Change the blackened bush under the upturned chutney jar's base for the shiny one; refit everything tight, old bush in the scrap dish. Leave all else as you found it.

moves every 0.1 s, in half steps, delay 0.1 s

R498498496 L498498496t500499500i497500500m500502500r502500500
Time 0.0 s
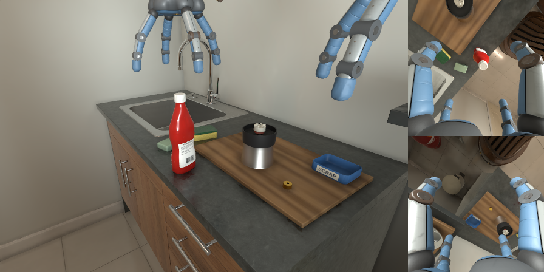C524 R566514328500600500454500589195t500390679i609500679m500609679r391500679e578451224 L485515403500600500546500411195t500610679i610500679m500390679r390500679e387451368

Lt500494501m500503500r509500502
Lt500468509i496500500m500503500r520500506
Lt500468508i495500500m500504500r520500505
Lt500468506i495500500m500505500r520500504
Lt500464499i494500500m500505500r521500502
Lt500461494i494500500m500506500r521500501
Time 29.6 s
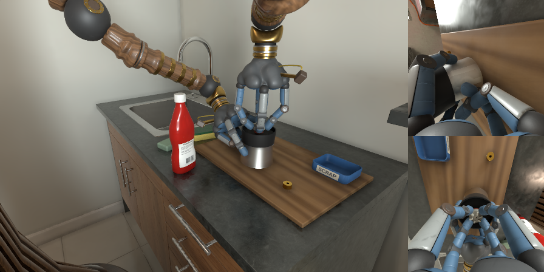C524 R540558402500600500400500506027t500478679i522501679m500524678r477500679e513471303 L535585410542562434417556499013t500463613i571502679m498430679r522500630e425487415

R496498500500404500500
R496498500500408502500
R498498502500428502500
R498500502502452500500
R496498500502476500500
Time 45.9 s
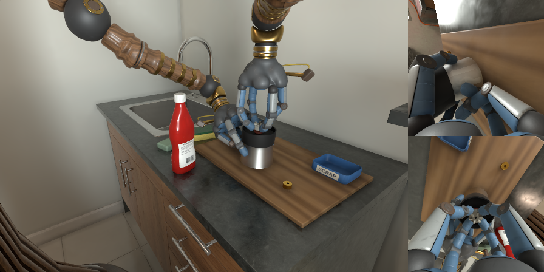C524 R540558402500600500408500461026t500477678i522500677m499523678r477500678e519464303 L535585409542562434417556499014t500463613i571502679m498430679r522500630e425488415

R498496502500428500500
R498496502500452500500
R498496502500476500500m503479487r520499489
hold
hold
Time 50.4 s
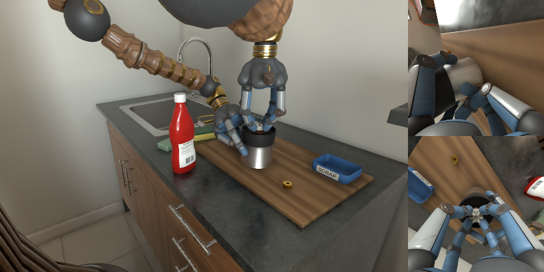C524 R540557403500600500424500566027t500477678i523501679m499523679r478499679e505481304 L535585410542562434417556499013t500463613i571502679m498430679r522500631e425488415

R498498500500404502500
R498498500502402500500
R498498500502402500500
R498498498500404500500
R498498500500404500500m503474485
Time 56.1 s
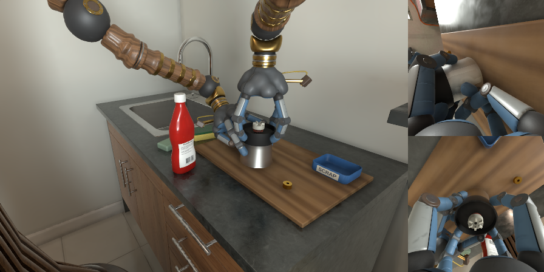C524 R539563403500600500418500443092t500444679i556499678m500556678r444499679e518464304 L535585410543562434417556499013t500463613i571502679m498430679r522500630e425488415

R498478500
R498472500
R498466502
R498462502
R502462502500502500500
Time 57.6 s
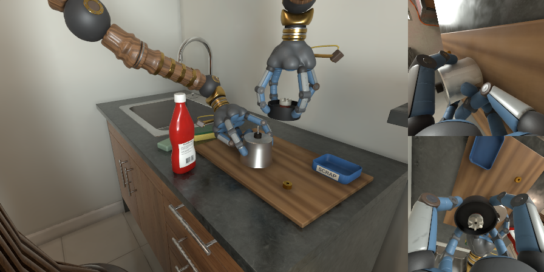C524 R561548413499600500401499483092t500445678i556499678m500556678r444499679e524458317 L535585410542562434417556499013t500463613i571502679m498430679r522500630e425488415

R533534516500534498500
R523544512500534498500
R512550507500534496500
R502554502502534496500
R498558500502534498500
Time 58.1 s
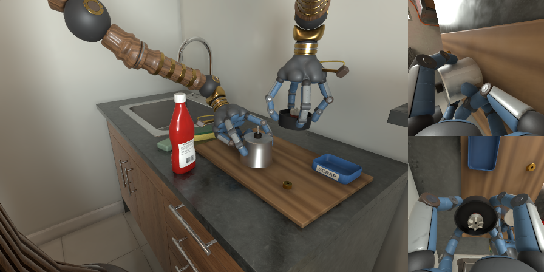C524 R570559417499600499401499517092t500445678i556499678m500556678r444499679e522461329 L535585410542562434417556499013t500463612i571502679m498430679r522500631e425488414

R498556500500532498500
R496556500500528498500
R496552500500522498500e486512535
R496540500500512498500
R496526500500506498500
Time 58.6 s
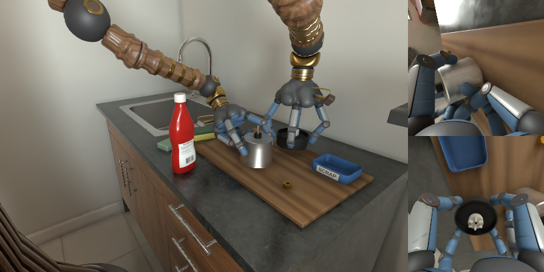C524 R570577417499600500411499545092t500445678i556499678m500556678r444499679e516468337 L535585410542562434417556499013t500463612i571502679m498430679r522500631e425488415

R496516498
R496508500
hold
hold
hold
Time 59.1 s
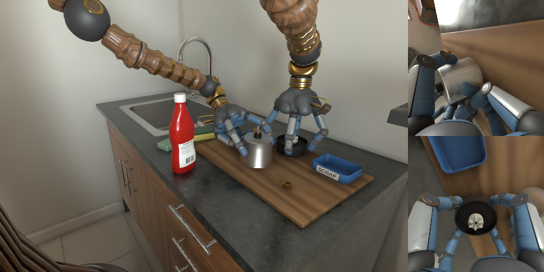C524 R571580417500600500411500546092t500445678i556499678m500556678r444499678e515469338 L535585410542562434417556499013t500463614i571502679m498430679r522500630e425488415

R498500500500498500500t500510497i486500497m499485496r515500496
Rt500503499i495500499m499495499r505500499
R496500500498498500500t500499500i501500500m500501500r499500500
R496498500498496500500t500499500i501500500m500501500r499500500
R496492500500498500500t500498500i502500500m500502500r498500500
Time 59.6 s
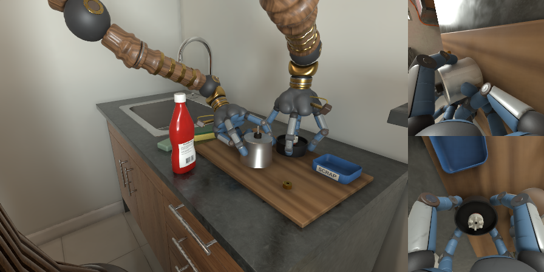C524 R571580417500600500411500545094t500444678i557500678m500557678r443499678e515469338 L535585410542562434417556499013t500463613i571502679m498430679r522500631e425488415

R496484500t500498500i502500500m500502500r498500500
R498470500t500494500i506500500m500506500r494500500
R498458500500502500500t500493500i507500500m500507500r493501500
R496458498
R496464500
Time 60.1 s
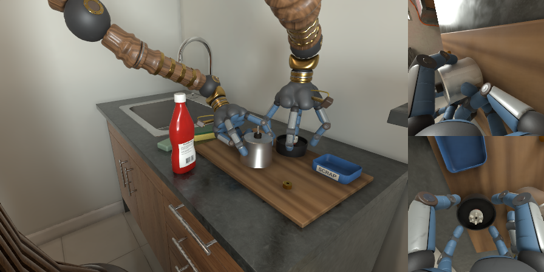C524 R571573417500600500411500545107t500436678i563500678m500563678r437499678e517467333 L535585410542562434417556499013t500463612i571502679m498430679r522500631e425488415

R498476500
R498486500500502500500
hold
hold
hold
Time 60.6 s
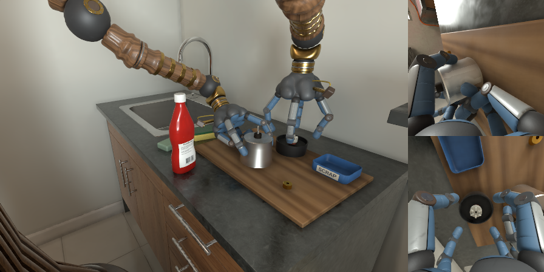C524 R571569417500600501411500546111t500435678i565500678m500565678r435500678e517467332 L535585410542562434417556499013t500463613i571502679m498430679r522500630e425488415

hold
R498488500500504500500t500502500i498500500m500498500r502500500
R498476500500508500500t500508500i492500500m500492500r508500500
R496458500500514500500t500511500i489500500m500488500r512500500e512484497
R494442498498520500500t500511500i489500500m500488500r512500500e515480491
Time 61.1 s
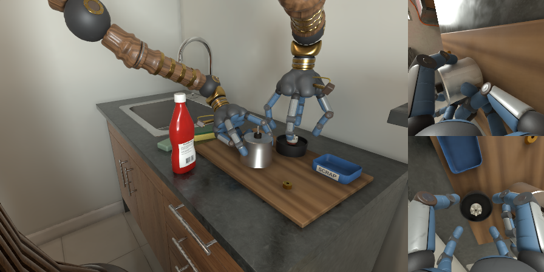C524 R570566417500600501413500550103t500439678i561500678m500562678r439500679e518466331 L535585410542562434417556499013t500463613i571502679m498430679r522500630e425488415

R484436493500524500500t500511500i489500500m500489500r511500500e511488479
R469440488500524502500t500511500i489500500m500489500r511500500
R447458477500524502500t500511500i489500500m500489500r511500500
R428478467500524500500t500511500i489500500m500489500r511500500
R412492462498524502500t500511500i489500500m500489500r511500500
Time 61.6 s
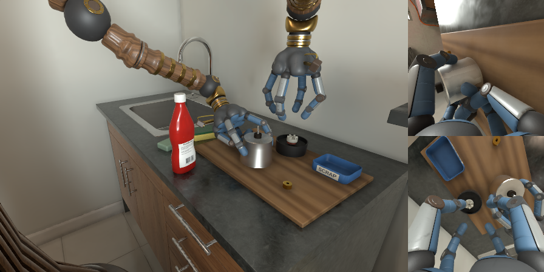C524 R562552413501600501427500568068t500457678i545500678m500545679r456500679e519466320 L535585410542562434417556499013t500463613i571502679m498430679r522500631e425488415

R408498460498524502500t500511500i489500500m500489500r511500500
R414510464498524502500t500504500i489500500m500490500r510500500e463540456
R428522469500522502500t500504500i496500500m500495500r505500500e466534468
R451534481500516502500t500503500i496500500m500496500r504500500e469530484
R475542490498508502500t500504499i496500498m500496498r504500498
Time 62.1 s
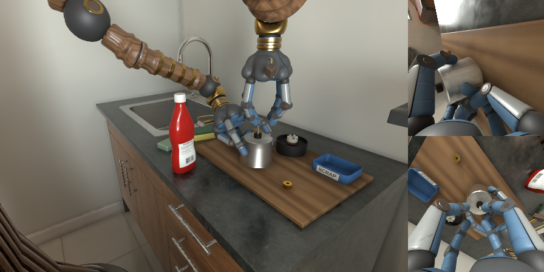C524 R541555403501600501445500583043t500469679i532500679m500531679r469500679e506479304 L535585410542562434417556499013t500463612i571502679m498430679r522500631e425488415

R488542497498504502500t500501500i498500500m500498500r501500500
R494532500t500503499i495500498m500495498r506500498
R496520500t500508497i489500495m500488495r512500495
R498512500t500501500i499500500m500499500r501500500
Rt500497501i504500502m500504502r495500502
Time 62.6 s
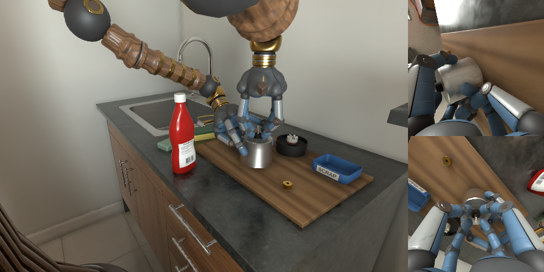C524 R539563403500600500447500584028t500475677i524500675m500523675r478500676e504481305 L535585410542562434417556499013t500463614i571502679m498430679r522500630e425488415

hold
Rt500497501
hold
Rt500502501i498500501m500498501r502500501
Rt500507500i492500500m500492500r508500500
R496500500500502500500t500512500i488500500m500488500r512500500
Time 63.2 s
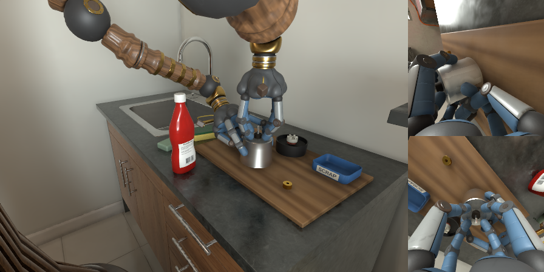C524 R539564403500600500446500584035t500472679i528500679m500527679r472500679e504482305 L535585410542562434417556499013t500463614i571502679m498430679r522500630e425488415

Ri491500500m500491500r509500500
R498500502500502500500t500503498i495500497m500494497r506500497
R498500502500504500500t500506497i490500495m500489495r511500495
Rt500510495i486500492m499485492r515500492
R496498500500502498500i487501494m499487493r513500493
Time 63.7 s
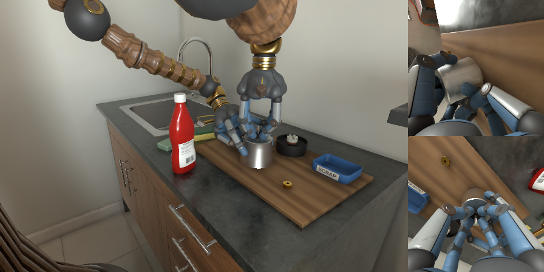C524 R539564403499600500449500586017t500481678i518499677m500518678r482500678e503482306 L535585410542562434417556499013t500463613i571502679m498430679r522500631e425488415

R496496500500502498500
R496488500500502500500m500487493r513500493
R498480500
R498468502t500509495
R498460500
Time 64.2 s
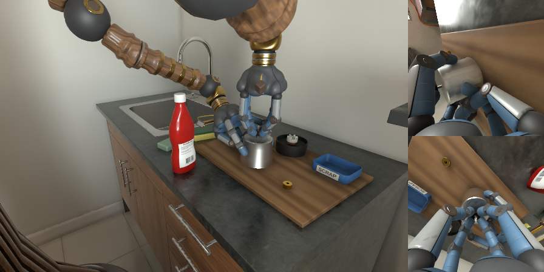C524 R539561403500600500450500587017t500482678i518500678m500518678r482500678e503482305 L535585410542562434417556499013t500463612i571502679m498430679r522500631e425488415

R498456500
R500458500
R512464495500504500500
R531472488500508500500
R554482477500514500500
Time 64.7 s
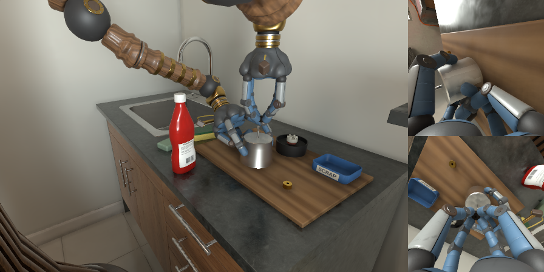C524 R542551402500600500452500588017t500482678i518500678m500518678r482500678e506479304 L535585410542562434417556499013t500463614i571502679m498430679r522500630e425488415

R574492471500520500500e522478501
R586496465500524500500
R588496466500526500500
R590496466500526500500
R591498464500526498500
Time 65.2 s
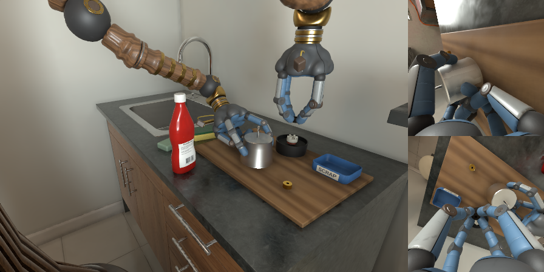C524 R564549393499600500471499596017t500482678i518500678m500518678r482500678e510474303 L535585410542562434417556499013t500463613i571502679m498430679r522500630e425488415

R587502463500526498500
R582510467500526498500e527472524
R568530474498526498500
R547550481498526498500i489500494m499487493r512499493
R523568489500526496500
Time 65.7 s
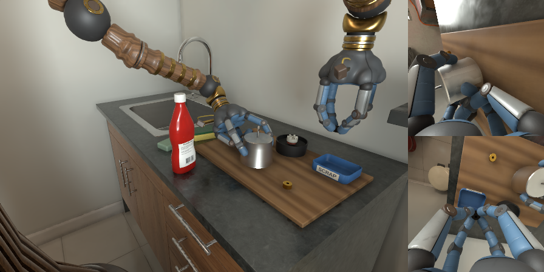C524 R588556384498600500499500600017t500482678i518500678m500518678r482500678e516469311 L535585410542562434417556499013t500463612i571502679m498430679r522500631e425488415

R506578496500526496500
R496570500500524496500
R494550500500522498500
R494530500500516498500
R494516500498508498500
